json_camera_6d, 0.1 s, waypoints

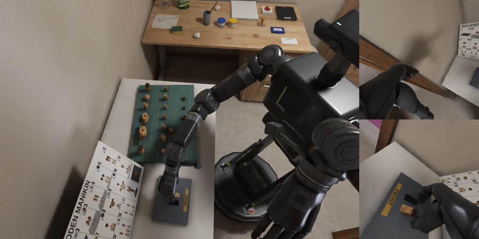R -35 330 975, -3 57 82, -24 79 -56, 44, tips 15 17 124, 24 77 125, 6 76 126, -10 40 66, -21 39 60. L 200 211 486, 1 55 83, 58 -68 44, 96, tips 15 12 123, 21 -106 124, 4 -106 125, -13 -107 122, -28 -104 102. Base. Camera 1050, -1 -55 -83
{"right": {"position": [-0.035, 0.330, 0.975], "rotation": [0.970, 0.217, -0.111, -0.241, 0.794, -0.558], "gripper": 0.044, "thumb": [0.015, 0.017, 0.124], "index": [0.024, 0.077, 0.125], "middle": [0.006, 0.076, 0.126], "ring": [-0.010, 0.040, 0.066], "little": [-0.021, 0.039, 0.060]}, "left": {"position": [0.200, 0.211, 0.486], "rotation": [-0.811, -0.481, 0.332, 0.584, -0.682, 0.440], "gripper": 0.096, "thumb": [0.015, 0.012, 0.123], "index": [0.021, -0.106, 0.124], "middle": [0.004, -0.106, 0.125], "ring": [-0.013, -0.107, 0.122], "little": [-0.028, -0.104, 0.102]}, "base": [0.000, 0.000, 0.000]}

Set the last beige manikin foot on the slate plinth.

{"right": {"position": [-0.037, 0.265, 0.900], "rotation": [1.000, 0.012, 0.015, -0.001, 0.816, -0.578], "gripper": 0.044, "thumb": [0.015, 0.017, 0.124], "index": [0.024, 0.076, 0.126], "middle": [0.006, 0.076, 0.126], "ring": [-0.010, 0.040, 0.066], "little": [-0.022, 0.040, 0.059]}, "left": {"position": [0.200, 0.210, 0.486], "rotation": [-0.809, -0.482, 0.337, 0.588, -0.678, 0.442], "gripper": 0.096, "thumb": [0.015, 0.012, 0.123], "index": [0.021, -0.106, 0.124], "middle": [0.004, -0.106, 0.125], "ring": [-0.013, -0.107, 0.122], "little": [-0.028, -0.104, 0.102]}, "base": [0.000, 0.000, 0.000]}
